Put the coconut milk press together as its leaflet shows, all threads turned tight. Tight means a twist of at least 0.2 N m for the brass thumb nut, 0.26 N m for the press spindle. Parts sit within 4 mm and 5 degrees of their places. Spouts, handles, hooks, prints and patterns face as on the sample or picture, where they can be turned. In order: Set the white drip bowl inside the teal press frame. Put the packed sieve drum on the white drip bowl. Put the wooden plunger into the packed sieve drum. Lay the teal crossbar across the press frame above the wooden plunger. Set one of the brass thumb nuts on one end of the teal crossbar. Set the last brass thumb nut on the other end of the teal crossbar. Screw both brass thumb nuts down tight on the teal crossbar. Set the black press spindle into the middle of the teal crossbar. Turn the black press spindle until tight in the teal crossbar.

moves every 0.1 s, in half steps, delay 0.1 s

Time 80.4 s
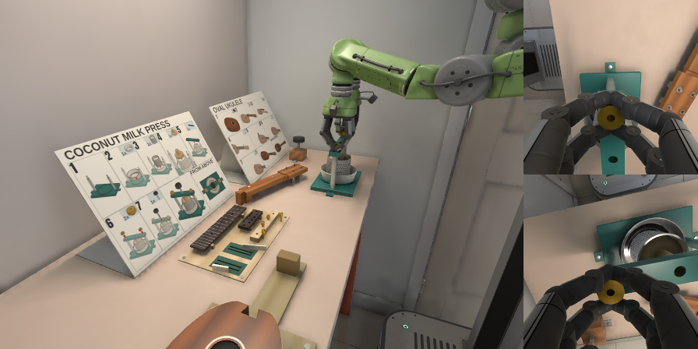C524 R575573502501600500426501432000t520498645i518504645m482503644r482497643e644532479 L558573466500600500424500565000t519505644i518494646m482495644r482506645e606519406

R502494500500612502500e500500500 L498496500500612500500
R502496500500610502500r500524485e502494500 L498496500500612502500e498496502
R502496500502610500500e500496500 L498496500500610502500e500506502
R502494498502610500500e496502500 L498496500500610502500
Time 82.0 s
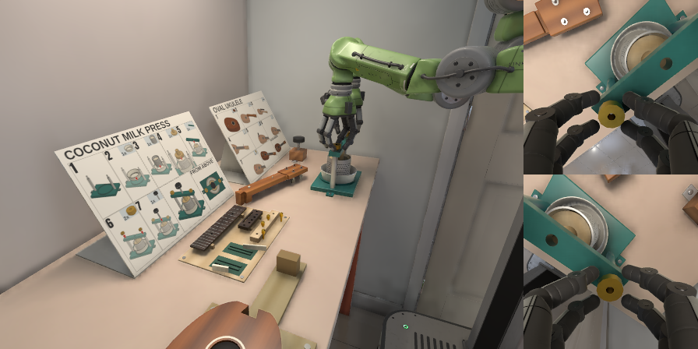C524 R575572503500600500475500597022t518481647i518519647m482519646r482480647e644535479 L557572466500600500593500537022t518519647i518481647m482480646r482519647e606516406

R502500498500466500500r500502500 L502500498500466500500t500499500i500501500
R502500498500436500500 L504498498500436500500
R502498498500412500500 L502498498500412502500
R502498498500396500500 L502498498500396502500
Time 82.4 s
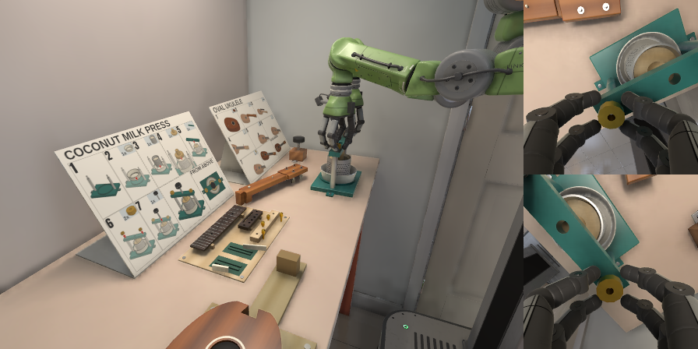C524 R575572503500600500437500578020t518482647i518518647m482519646r482482647e644533479 L557572466499600500569500572021t518518646i518482647m482482647r482519647e606518406

R502498498500390500500 L502498498502390500500
R502498498500390500500 L500498498502390500500
R502498498500390500500 L500500498500388500500
R502498498500390500500 L502500498500388500500
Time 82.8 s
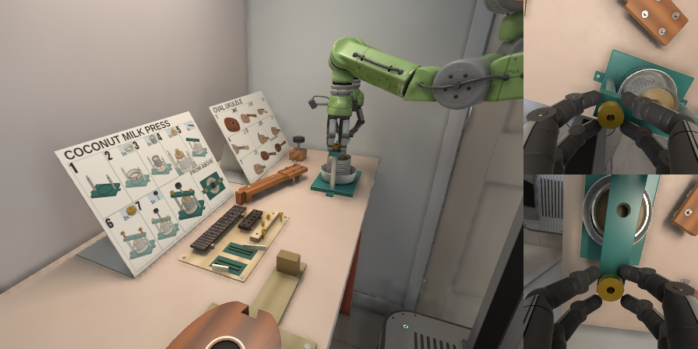C524 R575572502500600500400500506020t518482647i518518647m482519646r482482647e645530478 L557572466499600500493500600020t518518646i518482647m482482647r482519647e605522406

R502500498500388498500 L502498500500390500500
R502500500500388500500 L502498498500390500500
R502498498500390500500e504478498 L502500498502390500500
R500498498500390500500 L502500498502390500500
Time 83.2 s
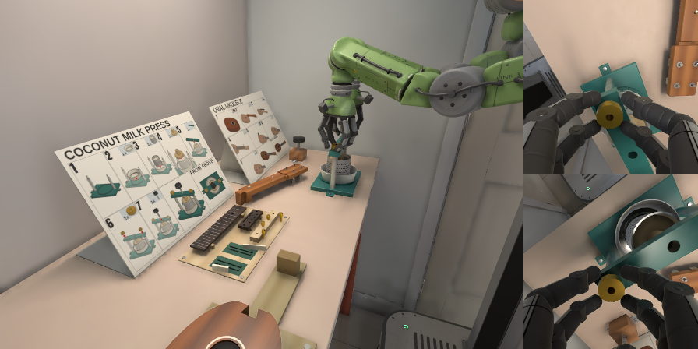C524 R575572503500600500429500429020t518482647i518518647m482519646r482482647e646526478 L557572466499600500421499562020t518518646i518482647m482482647r482519647e605526407

R502498498500390500500 L502498498500388500500
R502498500500390500500 L502498498500388498500
R502498498500390500500 L500498500500390500500
R500498498500388500500e498496500 L500500498500390500500e496506506
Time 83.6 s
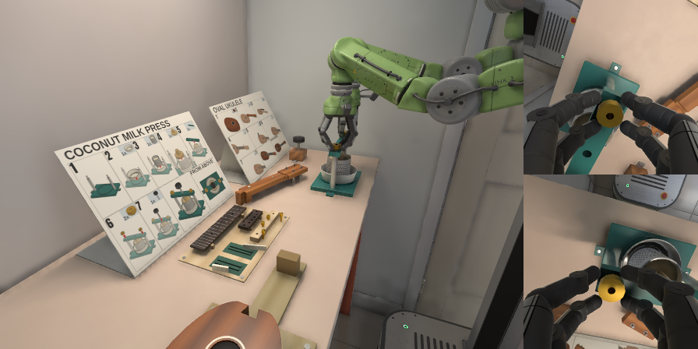C524 R575572503500600500504500400020t518482647i518518647m482519646r482482647e647522478 L557572466499600500401499483020t518518646i518482647m482482647r482519647e604530408

R500500498500388500500 L502500498500390500500
R502500498500390500500e498504500 L502498498502390500500e498504502
R502498498500390500500 L502498498502390500500
R502498498500390500500e498500500 L502500498500390500500e498506502
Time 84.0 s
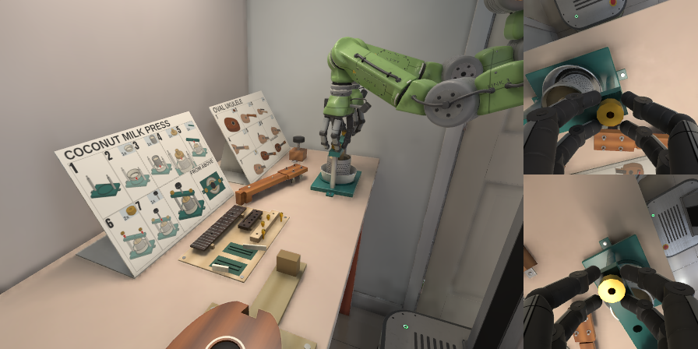C524 R575572503500600500577500437020t518482647i518518647m482519646r482482647e647522478 L557572466499600500446500416020t518518646i518482647m482482647r482519647e604531408

R502498498500390500500e498504500 L500498498500388500500e498498504
R502498498500388500500 L502498498500388500500
R502498498500388500500e498500500 L502498498502390500500e498504502
R502500498500390500500t500503500i500497500m500498500r500504500 L502498498502390500500t500498500i500503500m500503500r500497500
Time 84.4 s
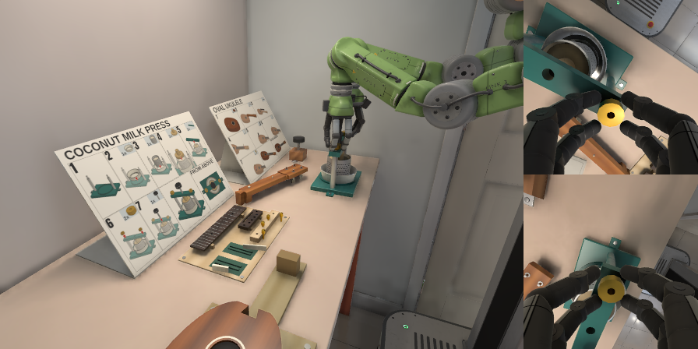C524 R575572503500600500599500515020t518482647i518518647m482519646r482482647e647522478 L557572466499600500527500404020t518518646i518482647m482482647r482519647e604532408

R502498498500390500500t500505500i500495500m500496500r500506500 L502500498500388500500t500495500i500505500m500505500r500495500
R502498498500392500500t500505500i500495500m500496500r500506500e498502500 L502500498500392500500i500505500m500505500e498500500
R502498498500402500500t500505500i500495500m500496500r500506500e496516502 L502498498502404500500t500495500i500505500m500505500r500495500e500490498
R502498500500424500500t500505500i500495500m500496500r500506500 L502498498502426500500t500495500i500505500m500505500r500495500
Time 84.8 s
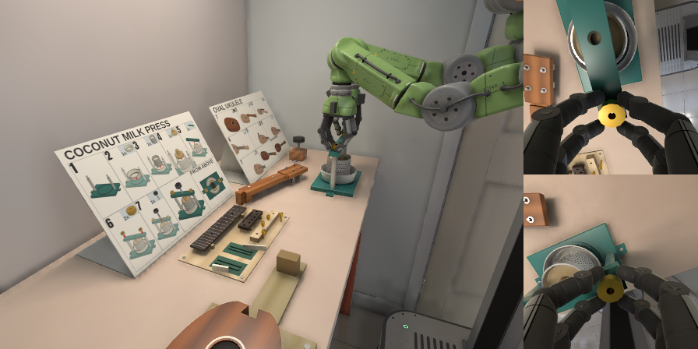C524 R575572502500600500559500581009t518488647i518513647m482515646r482487647e647522478 L557572466500600500587500452010t518513647i518487647m482487647r482514647e604532408

R502500500500488500500t500505500i500495500m500496500r500501499 L500500498500488500500t501500500i500505500m500505500r500495500
R500502498500552500500t500505500i500494500m500495500 L500502500500550500500t500501500i500505500m500505500r500495500
R500502498502590500500t500506499i500494499m500495500 L500502500500590500500i500505500m500506500r500495500
R502500498502606500500m500495500 L502500498500606500500t499498499i500502499m500502499r500498499
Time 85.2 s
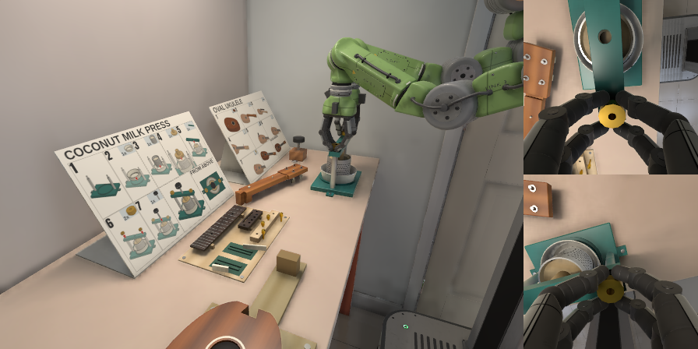C524 R575573502501600501576499565000t519493647i518508647m482510647r482490646e646524478 L557572466500600500574500432005t519513647i518492647m482492647r482510648e604531408

R502500500500610502500m500495500 L502500496500610500500t500489496i500512494m500512494r500486493
R500500500500610502500t500505498i500493497m500494497r500505498 L502500498500610500500t500482491i500523486m500523486r500475486
R502498498500610500500t500513493i500481490m500482490r500517492 L500500498500610500500t500478488i500530480m500529481r500470481
R500498498500610500500t500521488i500471482m500472483r500527485 L500498498500610502500t499483490i500529482
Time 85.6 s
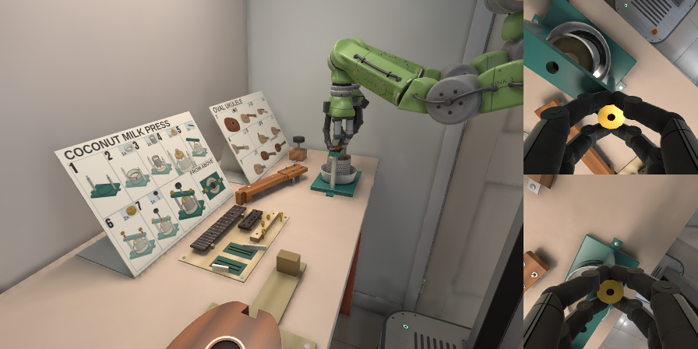C524 R575573502500600500599500488000t519494647i518506646m482507646r482491645e646529478 L558573466500600500500500400000t519504643i518496644m482498644r482505645e604528407

R500498500502612500500t500523487i500469480m500470481r500529483 L500496498500612502500t499485492m500525484r500473483
R500496500502612500500i500472482m500472482r500526484 L500494498500612500500
R500496500502610500500m500473483e492510502 L498494498500610500500
R500496502500610502500r500524485e496500502 L498494498500610502500
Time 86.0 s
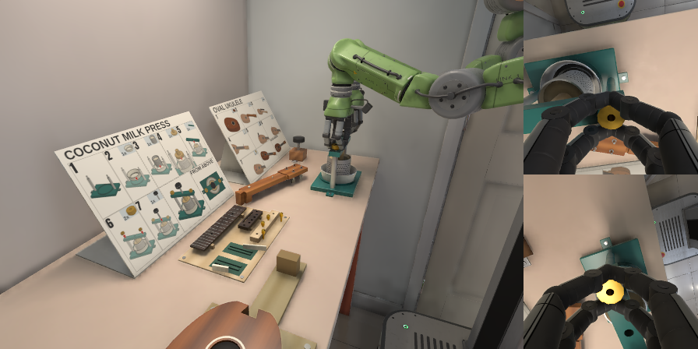C524 R575573502501600501557500418000t520497645i518504645m482504645r482496644e645533478 L558573466500600500426500433000t519503643i518496645m482499643r482504644e605525407

R502496502500612502500 L500494498500610502500
R502496500500612500500i500471481e498498502 L498494498500612502500
R502496500502610500500e500492500 L498494498500612502500
R502496500502610500500e500496500 L498494498500610502500
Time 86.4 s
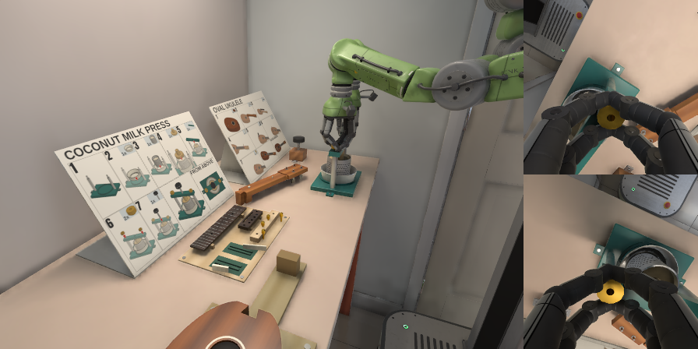C524 R575573502501600500478500402000t521498645i518504646m482503644r482497643e645532478 L558573466500600500401500511000t519502643i518495645m482498643r482504644e606521406

R502496500502612502500e498500502 L498494498500610500500
R502496500500612502500 L498494498500610500500
R502496500500610502500e500498502 L498494498502610502500
R502496500502610500500 L498494498502612502500e500494500
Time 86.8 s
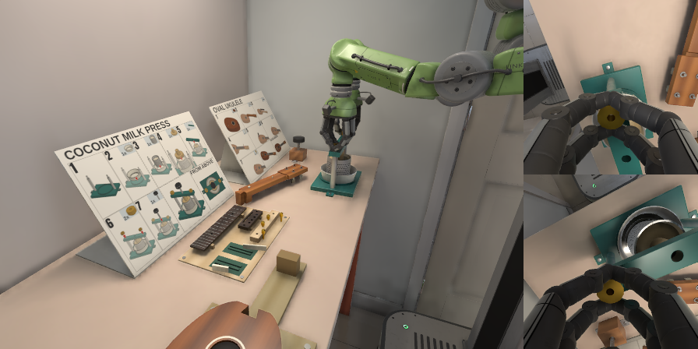C524 R575573502500600500413500451000t521498645i518504646m482503644r482497643e644533479 L558573466500600500441500581000t519502643i518496645m482498643r482504644e606517406

R504496500502612500500e500498500 L498494500500612502500
R502494500502612502500e502494500 L498494500500610502500e498500504
R502496500502610502500e502494500 L498494500502610500500e498508502
R502494498502610502500 L498494500502612500500
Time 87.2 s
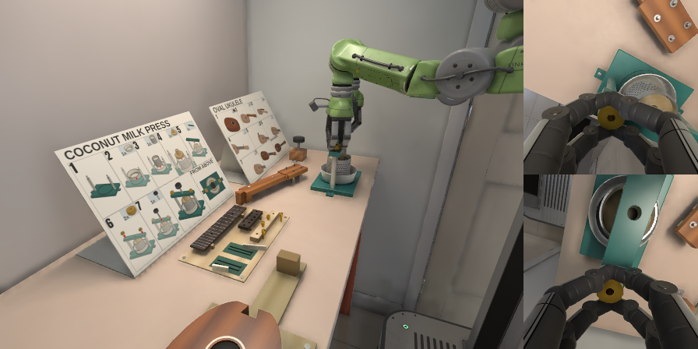C524 R575573502500600500405500532000t521498645i518504646m482502644r482497643e645533479 L558573466500600500520500598000t519502643i518496645m482498643r482504645e606517406

R502494498500612500500e496504500 L498494500500612502500e498502504
R502494498500608500500r500523486 L500492500500608502500m500524485
R502492498502600500500t498511493i500480488m500484490r500515492 L500492500500600500500t499493496i500518490m500516491r500482490
R502492498502582500500t498496499i500498497m500501499r500499500e494504502 L500492500500584500500t499506501i500500498m500498499r500499498e496500504
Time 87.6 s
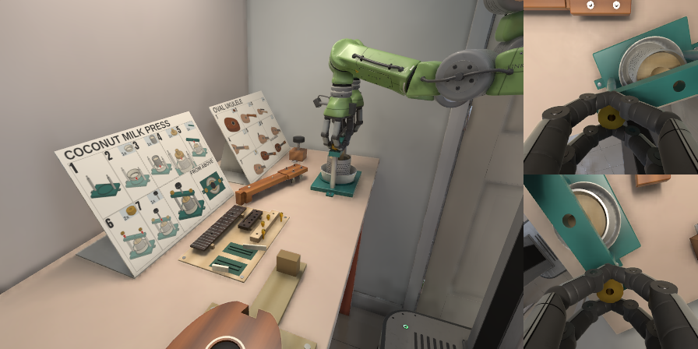C524 R575573503500600500457500590000t521498645i518504646m482502644r482496644e644535479 L557573466500600499584500554000t520503643i518496645m482499644r482505645e606516406

R502492498500550500500t499486501i500512500m500514502r500487502 L500492500502550502500t499514504i500487502m500485503r500512502
Rt499484502i500516502m500515502r500485503 Lt499514503i500485502m500482503r500514502
Rt498486502i500516502m500515502r500485503 Lt499514503i500485502m500482503r500514502
Rt499495501i500508501m500508501 L502498500t499506501i500494501
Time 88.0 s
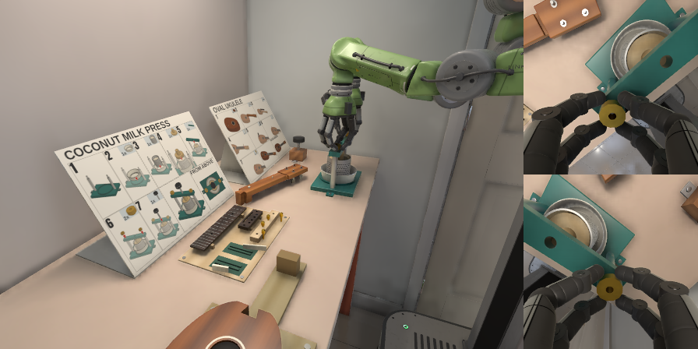C524 R575572502500600500478500598020t519482647i518517647m482517647r482482647e644535479 L557572466499600500594501534020t519518647i518482646m482483646r482517647e606517406

Rt499500500i500502500m500502500r500499500 Lt500501500i500499500m500498500r500502500
Ri500499500m500499500 Lt500498500m500502500r500499500
R500500498500480500500i500498500 L502500498500482500500i500501500m500503500r500498500
R502500498500448500500 L502498498500448500500i500501500
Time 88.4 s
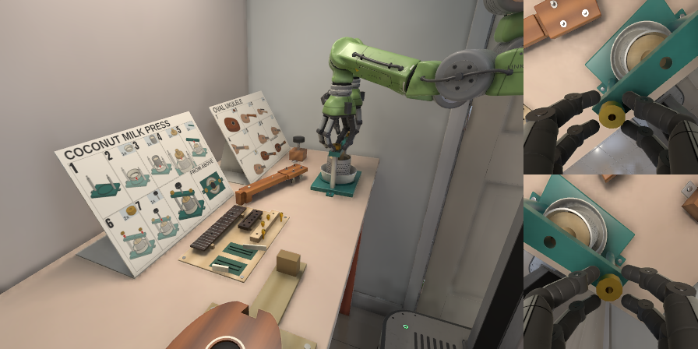C524 R575572503500600500472500596022t518481647i518519647m482519647r482481647e644535479 L557572466499600500592501539022t518519647i518481647m482481647r482519647e606517406

R504498498500418500500m500499500 L502498498500418500500
R502498498500400500500 L502498498500400500500
R502500498500392500500 L502498498502392500500
R502498498500390500500 L502498498502390500500
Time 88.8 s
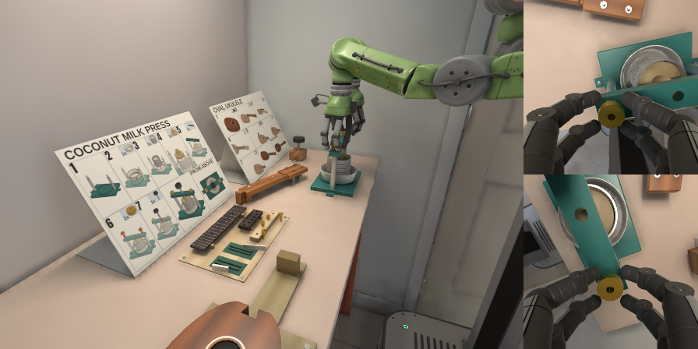C524 R575572503500600500417500555021t518481647i518518647m482518647r482481647e645532479 L557572466499600500545500589021t518518647i518482647m482482647r482519647e605521406

R502498498500390500500r500501500 L502500498500388500500
R500498498500390500500 L502498498500388500500
R502498498500390500500 L500498498500390500500
R502498498500390500500 L502498498500390500500
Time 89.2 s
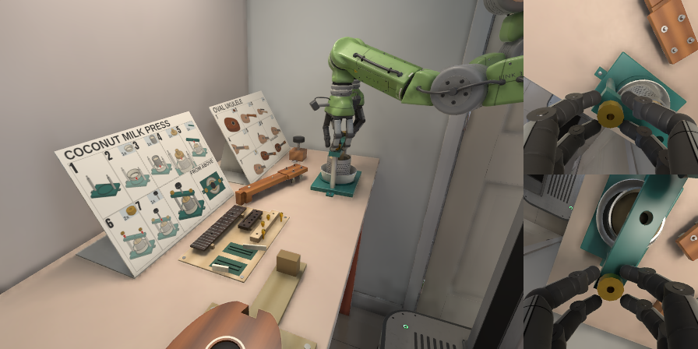C524 R575572502500600500403500475021t518481647i518518647m482518647r482482647e646528478 L557572466499600500464500593021t518518647i518482647m482482647r482519647e605525407

R502500498500390500500 L502498500500390500500
R502500498500388500500 L502500500502390500500
R502498498500390498500 L502500498502390500500
R500498498500390498500 L500498498500390500500
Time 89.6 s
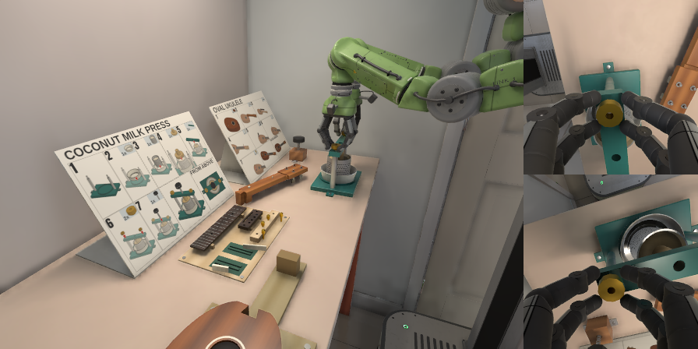C524 R575572502500600500453500412021t518481647i518518647m482518647r482482647e646524478 L557572466499600500407499535021t518518647i518482647m482482647r482519647e604529407

R502498498500390500500 L500498498500390500500
R502498500500390500500 L502498498500388500500
R502498500500390500500 L502500498500388500500
R502498498500388500500 L502498500500390500500e496506504
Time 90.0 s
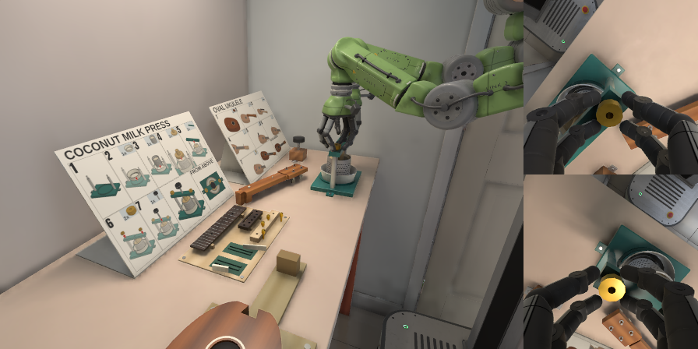C524 R575572503501600500534500406021t518481647i518518647m482518647r482482647e647521478 L557572466499600500411499454021t518518647i518482647m482482647r482519647e604533409

R502498498500388500500 L502498498502390500500
R502500498500390500500e496520502 L502498498502390500500e498496498
R502500498500390500500e494534502 L500500498500390500500e500490500
R500498498500390500500e496516502 L500500498500390500500e498490502
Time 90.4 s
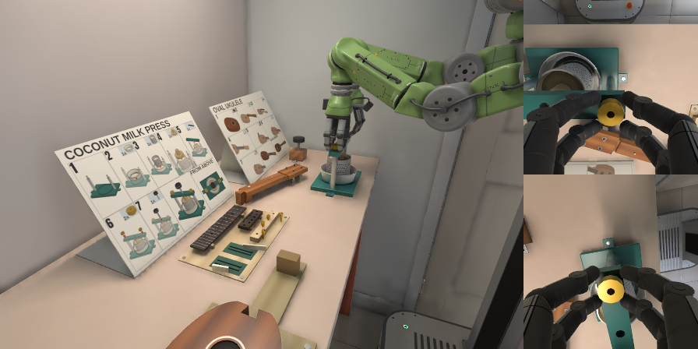C524 R575572503500600500593500462021t518481647i518518647m482518647r482482647e647522478 L557572466499600500474500403021t518518647i518482647m482482647r482519647e604533409

R502498498500390500500e498502500 L502498498502390500500e500494500
R502498498500388500500 L502498498502388500500
R502498498500388500500t500505500i500495500m500495500r500506500e498500502 L502498498502388500500t500494500i500505500m500505500r500494500e498506502
R502500498500390500500 L502500498502390500500
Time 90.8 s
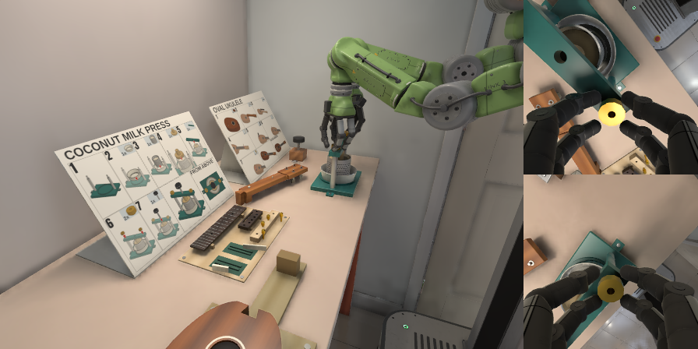C524 R575572503500600500590500544018t518483647i518517647m482517647r482483647e647522478 L557572466499600500554501416018t518517647i518483647m482483647r482517647e604533408

R502498498500396500500t500505500i500495500m500495500r500506500e496504502 L502500498500396500500t500494500i500505500m500505500r500494500e498502502
R502498498500406500500t500505500i500495500m500495500r500506500 L500498498500406500500t500494500i500505500m500505500r500494500
R500500498500450500500t500505500i500495500m500495500r500501499 Lt500499499i500505500m500505500r500494500
R502502498500520500500t500505500i500495500m500495500 L502500498500520500500i500505500m500505500r500494500
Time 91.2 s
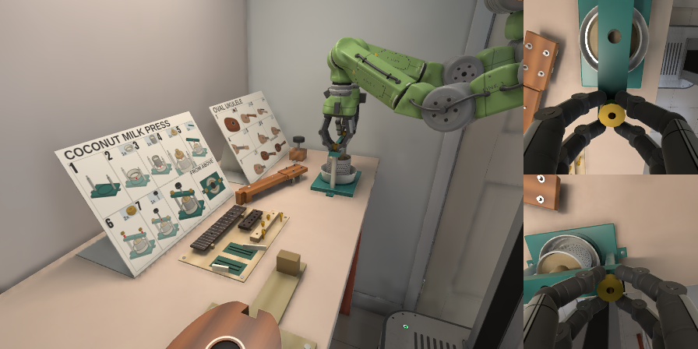C524 R575572502500600500548500588005t518489647i518511647m482511647r482489647e647522478 L557572466499600500593500464006t518511647i518489647m482489647r482510647e603534409

R502502498500574500500t500505500i500494500m500494500 L500502498500574500500i500505500m500505500r500494499
R502500500500600500500t500506500i500495500m500494500 L502500498500600500500i500506500m500506500
R502500498500608500500t500509496i500488495m500487494r500512496 L502500498500608500500t500495499i500507497m500507497r500491496
R500500498500610500500t500518490i500476486m500475486r500525488 L502500498500610500500t500486494i500519490m500518490r500479489
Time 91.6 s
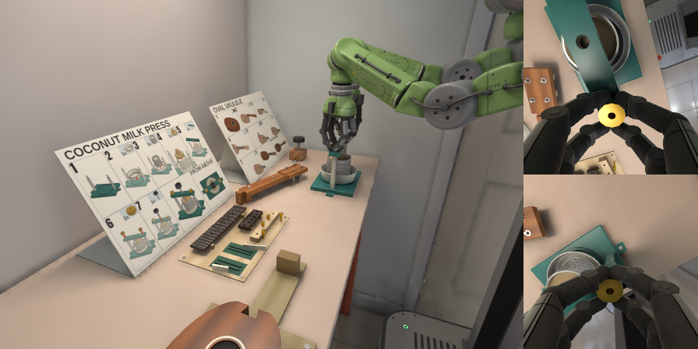C524 R575573503500600500592500539000t519493648i518506647m482507647r482489646e646525478 L557573466499600500551500414003t519512646i518492647m482493647r482508647e604531408

R500498498502610500500t500524485i500468478m500467478r500533481 L500500498500612500500t500478489i500529481m500528481r500468480
R500496500502610500500t500521487i500471480m500469480 L500498498500612500500t500480489i500530480m500529481r500468479e502478496
R500496500502612502500i500472482m500471481r500527484 L500496498500610502500i500528482r500471481
R500496500502612502500t498519489 L500496498500610502500i500528482r500471481
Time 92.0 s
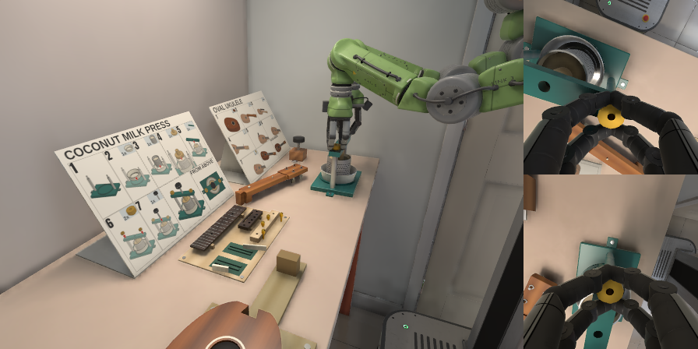C524 R575573502500600500591500458000t520497645i518503645m482503645r482496644e646530478 L558573466500600500470500405000t520504644i518495645m482498644r482504645e605528407

R500494502500610500500 L500496498500610500500
R500494502500610500500 L500494498500610500500
R500496502502612502500i500471481e496506502 L498494498500610502500
R502494502502612502500 L498496498500612502500
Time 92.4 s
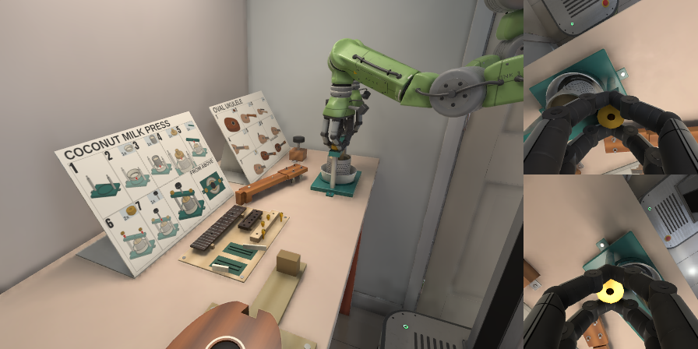C524 R575573502500600500530500405000t520498645i518504646m482503645r482497644e645533478 L558573466500600500409500458000t520503643i518495645m482498644r482503645e605524406

R502494502502610500500e498496502 L498494498500612502500e500474500
R502496502500610500500e498492502 L498494498500610502500
R502496500502612502500e500496500 L498494498500610502500
R502494500502612502500 L498494498500612502500
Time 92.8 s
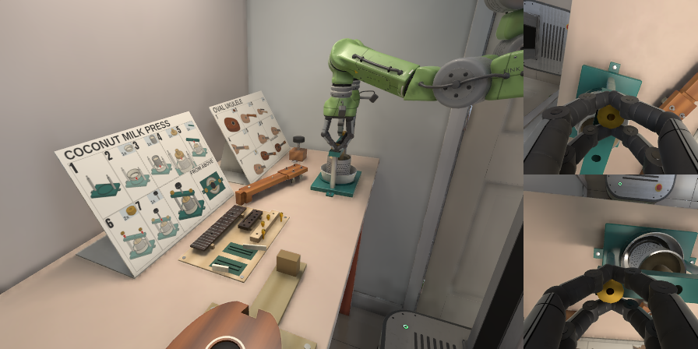C524 R575573502500600500449501414000t520498645i518504646m482502645r482497644e645533478 L558573466500600500408500540000t520503643i518495645m482498644r482503645e606520406

R502494500500610502500e498500502 L498494498500612502500
R502494500500610500500e500494500 L498494498500610502500
R504494500502612500500e498496500 L498494498500610502500e498498502
R502494500502612500500e498502500 L498494500500610502500
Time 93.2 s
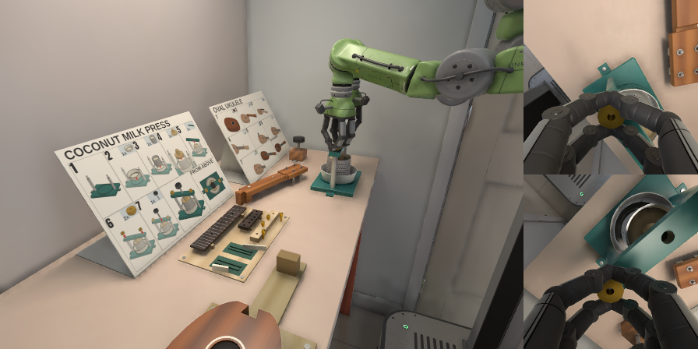C524 R575573502501600500402501480000t520498645i518504646m482503645r482497644e644533479 L558573466500600500468500595000t520503643i518496645m482498644r482503645e606517406

R502494500502610502500e500500500 L498494500500612502500e498498502
R502494500502610502500r500525484e502494500 L498494500500612500500e496504502
R502494498500612500500 L498494500502610500500
R502494498500612500500e496504502 L498492500502610502500e498498502
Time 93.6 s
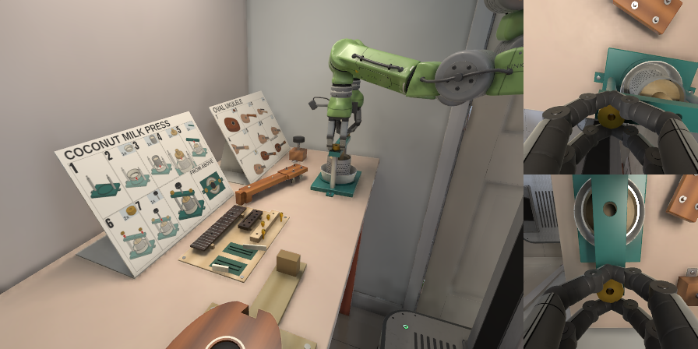C524 R575573503501600500419500559000t520498645i518504646m482502645r482497644e644533479 L558573466500600500549500587000t520503643i518496645m482498644r482503646e606517406

R502492498502604500500t498516490i500474483m500476484r500522486 L498492500500604502500t499488493i500524485m500523486r500474484e498494502
R502492498502592500500t498504496i500489492m500491493r500508494e494500502 L500492500500594502500t499498498i500510494m500508495r500489493e498500504
R502492498502568502500t499490500i500507499m500509500r500492501e496494502 L500492500502568500500t499511502i500493500m500491501r500507499e498502504
R502492498500532502500t499485501i500515501m500515501r500486502 L500492500502532500500t499514503i500486501m500484502r500514501
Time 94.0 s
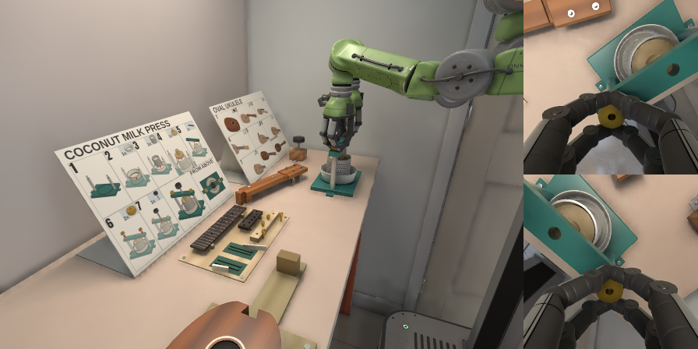C524 R575573503500600500474500596000t520495644i518504644m482505645r482494644e644534479 L557573466500600500593500538000t520506644i518494645m482497644r482505645e606517406

R502490498500508500500t499485502i500517502m500516502r500485503 Lt499514503i500485502m500483503r500515501
Rt499491502i500514502m500513502r500487502 L502494500t499509502i500488502m500486503r500514502
Rt499498501i500504501m500504501r500495501 Lt499502501i500496501m500495501r500506501
R500502498500480500500i500499500r500500501 L500500500500480500500t500499500i500501500m500501500r500500501
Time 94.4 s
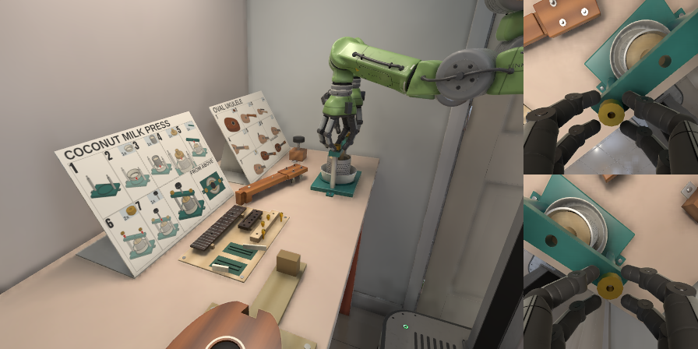C524 R575572503500600500477500597024t519480647i518521647m482520647r482479647e644533479 L557572466500600500594500534024t518520647i518480647m482480647r482521647e606517406

R500502498500448500500m500498500r500502500 L500500500500446500500i500502500r500497500
R502500498500418500500t500501500 L502498498500418500500
R504498498500400500500e500500500 L502498498500400500500e498506502
R504498498500392500500 L504498498500392500500
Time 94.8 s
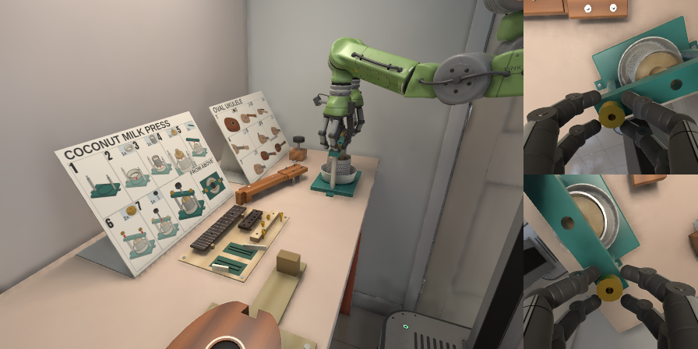C524 R575572503500600500430500571021t518482647i518518646m482519647r482481647e645533479 L557572466500600500562500579021t519519647i518482647m482482647r482518647e605519406

R502498498500390500500 L502498498500390500500
R500498498500390500500 L502498498500390500500
R500498500500390498500 L502500498500390500500
R502498500500390498500r500501500 L500500498500390502500
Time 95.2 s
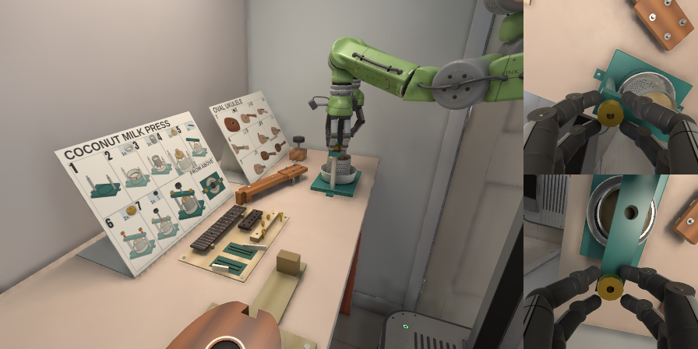C524 R575572503500600500400500496021t518482647i518518646m482518647r482481647e645529478 L557572466500600500483500599021t519519647i518482647m482482647r482518647e605522407

R502498498500390500500 L500498498500390500500
R502500498500388500500 L502498498500388500500
R502498498500388500500e504476498 L502498498500388500500
R502498498500390500500 L502498500502390500500
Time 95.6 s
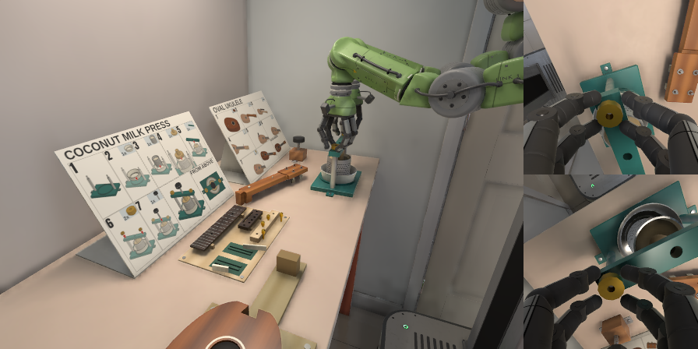C524 R575572503500600501437501422021t518482647i518518646m482518647r482482647e646525478 L557572466500600500415500553021t519519647i518482647m482482647r482518647e605526407

R502498498500390500500 L502500498500390500500
R502500498500390500500 L502500498500390500500
R502498498500390500500e498492500 L500498498500390500500e498508504
R502498498500390498500 L500498498500390500500
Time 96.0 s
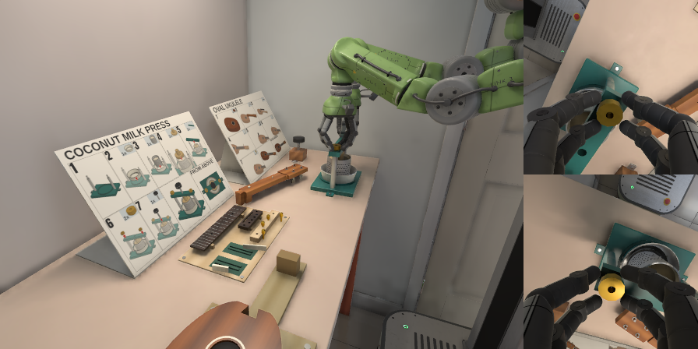C524 R575572503500600500515500401021t518482647i518518646m482518647r482482647e647522478 L557572466499600500404500473021t519519647i518482647m482482647r482518647e604530408

R502498498500390500500 L502500498500388500500
R502500498500388500500e498508500 L502500498502388500500e498508504
R502498498500388500500e496516502 L502498498502390500500e500498500
R500498498500390500500 L502498498500390500500
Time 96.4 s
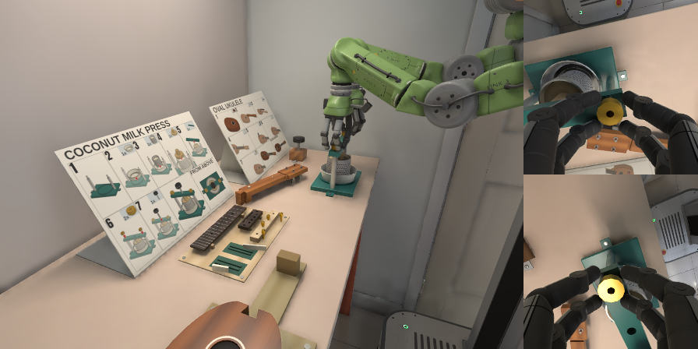C524 R575572502500600500583500445021t518482647i518518646m482518647r482482647e647522478 L557572466500600500455500411021t519519647i518482647m482482647r482518647e604531408

R500498498500390500500e498498500 L502498500500390500500e496502504
R502500498500390500500e498506500 L502500500500390500500e498498502
R502498498500388500500 L502498498500390500500
R502498500500388500500t500505500i500495500m500495500r500506500e498500500 L502498498502388500500t500495500i500505500m500506500r500494500e498504502
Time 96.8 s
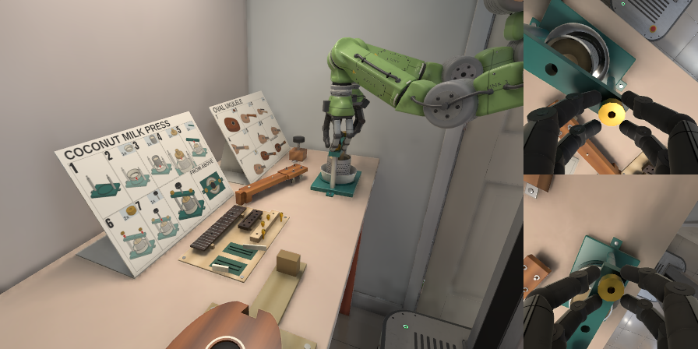C524 R575572503500600500597500525021t518482647i518518646m482518647r482482647e647522478 L557572466500600500536500407021t519519647i518482647m482482647r482518647e604532409

R502498498500390500500 L500498498502388500500
R502498498500396500500t500505500m500495500r500506500 L502500496500396500500t500495500i500506500m500506500r500494500
R502498498500406500500t500505500i500495500m500495500r500506500 L502498498500406500500t500495500i500506500m500506500r500494500
R502500500t500505500i500495500m500495500r500506499 Lt500499500i500506500m500506500r500494500
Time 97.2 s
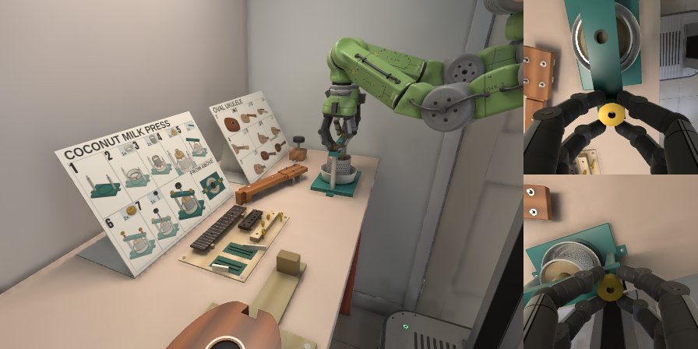C524 R575572502500600500552500586009t518488647i518513646m482513647r482488647e647520478 L557572466500600500591500459008t519512647i518488647m482489647r482511647e603534409

R502502498500516500500t500505500i500495500m500494500r500507499 L500500498502518500500t500501500i500506500m500506500r500494500
R502502498500568500500t500506500i500495500m500494500r500506499 L500502498500570500500i500506499m500505499r500494499
R502500500500598500500i500495500m500494500 L502502498500596500500t500492497i500509495m500509495r500489495
R502500500500608500500t500503499i500499500m500497499r500502500 L502500498500608500500t500486495i500517491m500517491r500482490
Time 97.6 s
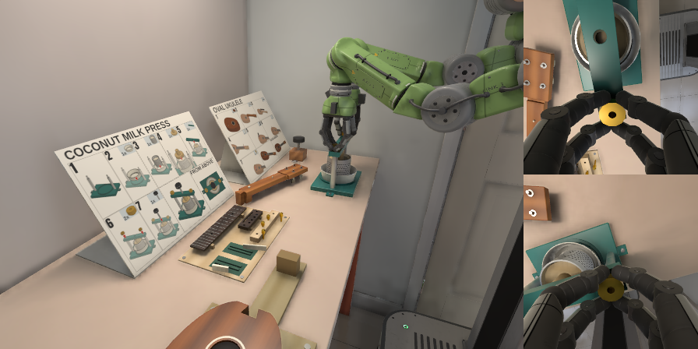C524 R575572502500600500580500560000t519492648i518508647m482508648r482492647e647522478 L557573466500600500569500428003t519511646i518493647m482494646r482508647e604533409

R502500500502610500500t500511494i500486493m500484492r500515493 L502500498500612502500t500481491i500525485m500524485r500474484
R502500500502612500500t500520489i500475485m500473484r500527485 L502498498500612502500t499481490i500529482m500527483r500472482
R502500500502612500500t500524486i500468480m500466479r500534479 L500496498500610500500t499482490i500530481m500526483r500472482
R502498500500610500500i500470481m500469480r500531480 L500496498500610500500i500529482
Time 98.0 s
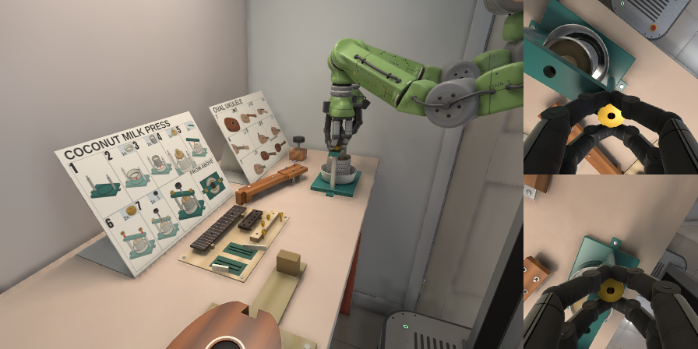C524 R575573502501600500598499480000t520497646i518504645m482504646r482497646e646527478 L557573466500600500493500400000t520504644i518495645m482499644r482504645e604530408

R502496500500610502500 L500496498500610502500
R500496502502612500500 L500496498500610502500r500471482
R500496502502612500500 L500496498500610502500i500529482e502474498
R502496502502610500500 L498496498500612502500
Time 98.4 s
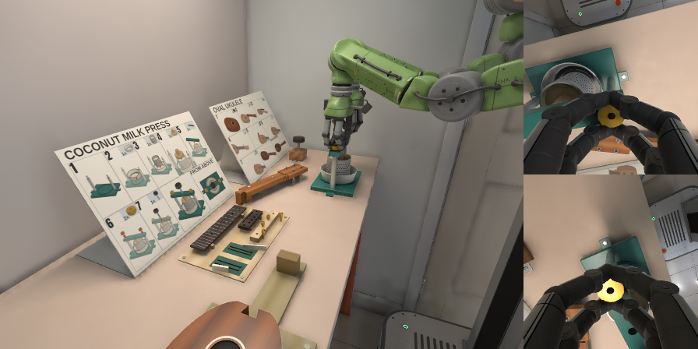C524 R575573502500600500551500414000t520497645i518504645m482503646r482498645e645531478 L558573466500600501421500438000t520503644i518495645m482499644r482504645e605526407

R502496502500610500500t498520488e494512502 L498496498500612502500
R502496500500612500500e496504502 L498496498498610502500
R502496500502612500500e500498500 L498496498498610502500
R502496500502610500500e500496500 L498496498500610500500
